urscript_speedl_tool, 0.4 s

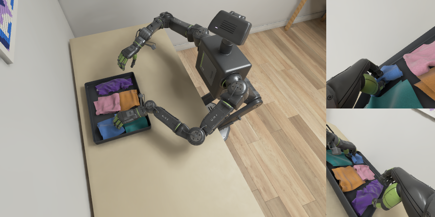R -216 909 859, -29 91 -28, -65 -40 -64, 56, tips 15 12 124, 21 82 126, 4 83 125, -12 83 121, -27 85 109. L -257 1021 525, -56 80 -20, 75 60 27, 1, tips 16 -40 122, 22 -55 125, 4 -56 125, -13 -50 122, -27 -53 110. Base. Camera 1835, 0 85 52, 100 0 0

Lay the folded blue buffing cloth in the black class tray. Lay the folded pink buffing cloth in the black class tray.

speedl(in_tool([0.000, 0.000, 0.000, 0.00, 0.00, 0.00]), a=5) # right
rq_move(106) # right
set_thumb([0.000, 0.000, 0.000]) # right
set_index([0.000, 0.000, 0.000]) # right
set_middle([0.000, 0.000, 0.000]) # right
set_ring([0.000, 0.000, 0.000]) # right
set_little([0.000, 0.000, 0.000]) # right
speedl(in_tool([-0.001, -0.012, 0.003, -0.03, 0.01, -0.01]), a=5) # left
rq_move(255) # left
set_thumb([-0.004, 0.033, 0.013]) # left
set_index([0.000, -0.026, 0.008]) # left
set_middle([-0.001, -0.017, 0.005]) # left
set_ring([0.000, -0.020, 0.000]) # left
set_little([0.000, -0.011, 0.000]) # left
set_base([0.000, 0.000, 0.000])
